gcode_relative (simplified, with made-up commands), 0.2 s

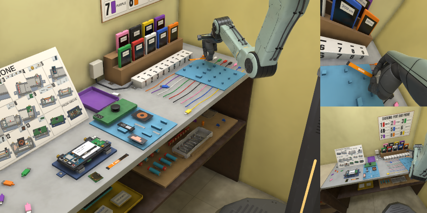R 558 -377 38, 4 -6 -100, 69 -72 7, 0, tips 22 42 129, 24 68 131, 8 53 76, -14 51 68. Camera -282 1248 874, 48 -70 -52, -82 -57 1

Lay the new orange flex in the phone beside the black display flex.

G91 G1 X-0.2 Y11.9 Z8.9 A0.0 B0.0 C0.7 S0.0
